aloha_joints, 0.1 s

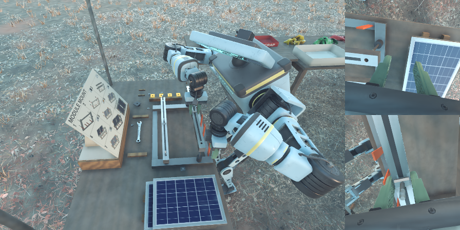R joints 130 9 -88 115 102 -89 25, 341 28 965, 0 0 -100, 99 -16 0, 30. L joints 146 75 -95 130 -71 101 -139, 363 331 1023, 1 0 -100, 26 97 0, 42. Torso joints 378. Base. Camera 625 728 1643, -16 -71 -69, -97 23 0
[2.551, 1.306, -1.655, 2.264, -1.239, 1.770, -2.421, 0.38, 2.277, 0.160, -1.540, 2.005, 1.775, -1.546, 0.436, 0.27, 0.378, 0.000, 0.000, 0.000]

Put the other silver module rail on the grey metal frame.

[2.551, 1.307, -1.655, 2.264, -1.239, 1.770, -2.421, 0.38, 2.271, 0.164, -1.544, 2.014, 1.765, -1.539, 0.440, 0.00, 0.378, 0.000, 0.000, 0.000]
